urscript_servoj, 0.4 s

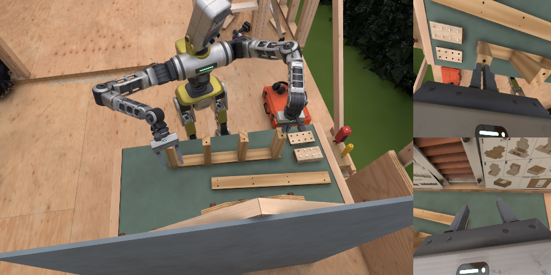R joints 137 70 -123 114 71 -57 49, 534 -330 341, 78 0 -62, 0 -100 0, 62. L joints 117 27 -114 64 116 -90 14, 551 202 282, 0 0 -100, -32 -95 0, 6. Torso joints 470. Base. Camera 1036 -355 1317, -49 17 -85, 39 92 -4
servoj([2.3844, 1.2278, -2.1468, 1.9810, 1.2387, -0.9920, 0.8622]) # right
rq_move(112) # right
servoj([2.0354, 0.4724, -1.9921, 1.1250, 2.0210, -1.5785, 0.2427]) # left
rq_move(241) # left
set_torso([0.470])
set_base([0.000, 0.000, 0.0000])

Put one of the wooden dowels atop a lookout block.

servoj([2.0289, 0.4615, -1.9857, 1.1207, 2.0199, -1.5742, 0.2514]) # left
rq_move(255) # left
set_base([0.000, 0.000, -0.0001])
